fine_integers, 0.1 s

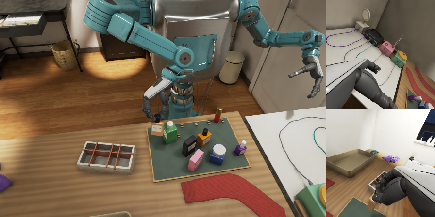R 495 -226 227, 47 2 -88, 3 -100 0, 15, tips 15 31 125, 21 60 125, 4 62 126. L 403 402 208, 43 -81 -41, -68 -58 44, 96, tips 15 12 123, 21 -106 124, 4 -106 125. Base. Camera 983 -286 802, -67 11 -74, 16 99 0
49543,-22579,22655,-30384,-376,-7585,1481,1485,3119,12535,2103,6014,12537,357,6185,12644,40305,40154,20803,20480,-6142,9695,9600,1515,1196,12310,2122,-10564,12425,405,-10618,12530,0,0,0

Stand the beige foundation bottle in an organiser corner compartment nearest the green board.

50143,-27647,20855,-30406,-244,-7591,0,1511,4344,12226,2050,5250,12294,394,5705,12466,40309,40138,20784,20489,-6145,9692,9600,1513,1192,12311,2123,-10561,12426,404,-10614,12531,-7,-24,1
